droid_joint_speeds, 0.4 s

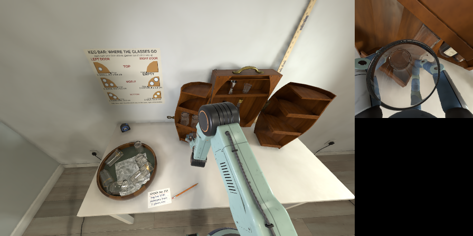R joints -11 56 118 21 -68 89, 598 38 80, 91 -16 -37, -17 -99 0, 40, tips 0 -63 147, 7 7 147, -5 10 147. Torso joints 306. Base. Head -3 43. Camera 52 206 784, 73 -4 -68, -5 -100 0

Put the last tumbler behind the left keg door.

[0.01, -0.01, -0.02, -0.02, 0.02, 0.00, 0.82, 0.000, -0.003, 0.000, 0.006, -0.013, 0.000, 0.000, 0.000, 0.000, 0.000, 0.000, 0.000, 0.000, 0.00, 0.00]
